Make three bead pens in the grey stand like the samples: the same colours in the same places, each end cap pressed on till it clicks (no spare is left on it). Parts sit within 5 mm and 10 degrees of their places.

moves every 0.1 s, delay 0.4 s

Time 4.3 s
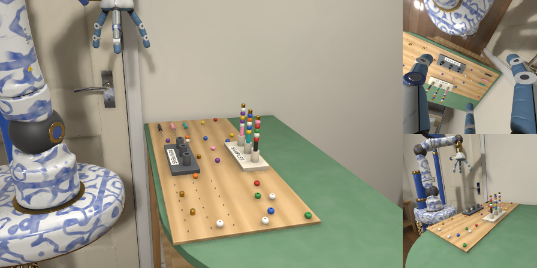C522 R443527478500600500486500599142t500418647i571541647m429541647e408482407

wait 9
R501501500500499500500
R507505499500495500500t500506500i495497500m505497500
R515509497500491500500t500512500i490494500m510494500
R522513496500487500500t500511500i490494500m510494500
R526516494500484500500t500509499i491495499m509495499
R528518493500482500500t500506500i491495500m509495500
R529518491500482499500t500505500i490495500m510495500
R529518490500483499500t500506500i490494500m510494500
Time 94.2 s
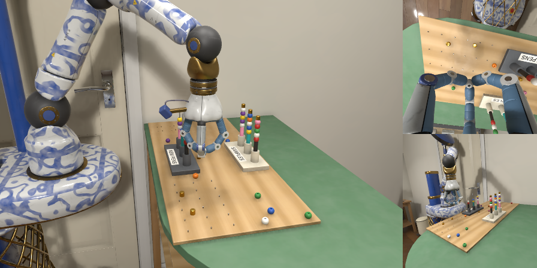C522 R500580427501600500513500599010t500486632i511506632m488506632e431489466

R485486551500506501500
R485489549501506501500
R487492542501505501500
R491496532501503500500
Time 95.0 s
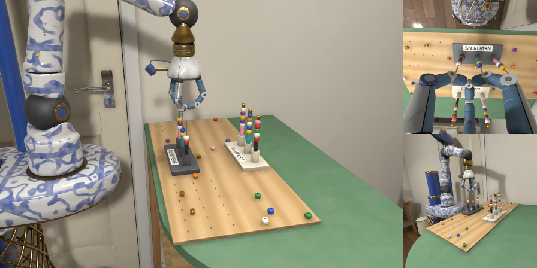C522 R488568466500600500528500596010t500486632i511506632m488506632e410483459

Rm503498499
R500504501
R500512501
R500516501
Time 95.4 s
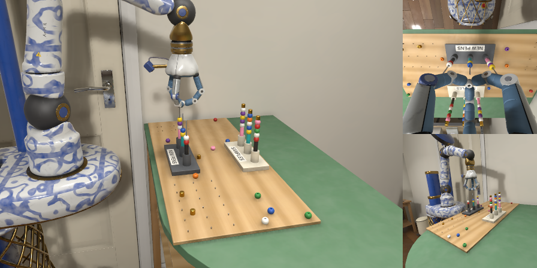C522 R487568471500600500530500595010t500486632i511506632m488506632e409482459

R500515500
R500516500
R500521500
R500524500
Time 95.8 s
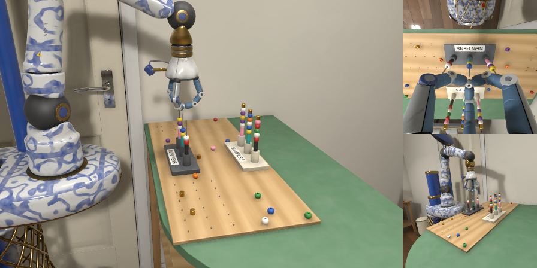C522 R486571471500600500530500595010t500486632i511506632m488506632e410483460

R500523500
R500516500
R500507500
R500501500
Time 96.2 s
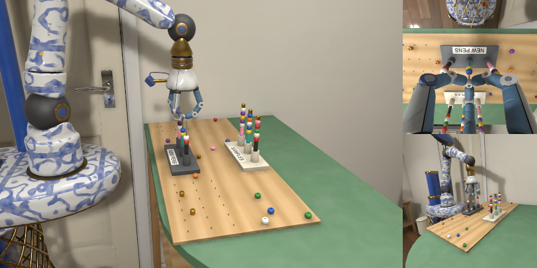C522 R486581471500600500530500595010t500486632i511506632m488506632e413484465

hold
hold
R500500500t500501499i498499499m502499499
R500501500t500499500i499500500m501500500
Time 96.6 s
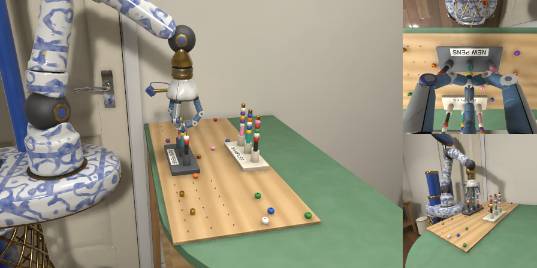C522 R486585471500600500530500595010t500486632i511506632m488506632e414484468

Ri501500500m499501500
Rt500498500i502501500m498501500
Rt500498500m498501500
R500498500t500497500i503502500m497502500
R500489500t500493500i507504500m493504500
R501478499t500494500i507504500m494504500
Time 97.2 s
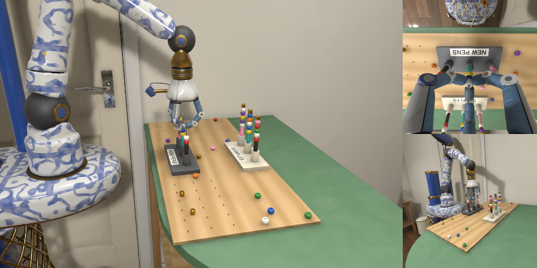C522 R486585471500600500530500595012t500485632i511506633m488506633e415484468

R506468493t500496500
R513465485e499499498
R524479474
R533498464
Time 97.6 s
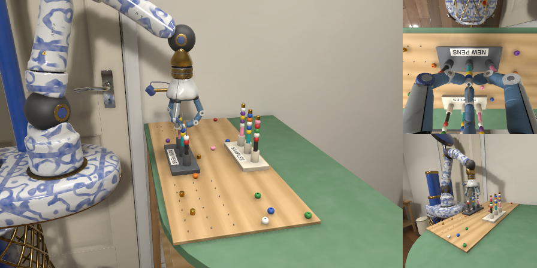C522 R487583471500600500530500595019t500481632i515508633m484508633e414484467

R538512459
R538518458
R537521459
R537523460
